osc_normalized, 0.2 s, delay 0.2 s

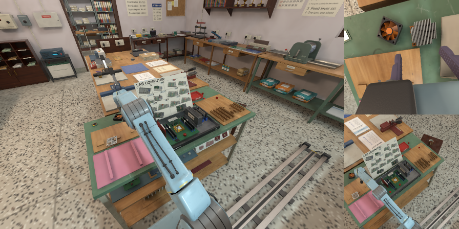R 835 32 95, 50 0 -86, 2 -100 1, 72. Base. Camera 13 139 665, 67 -41 -62, -52 -85 0

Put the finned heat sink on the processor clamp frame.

[0.080, -0.018, -0.029, 0.003, -0.011, 0.001, -1.00, 0.000, 0.000, 0.000]
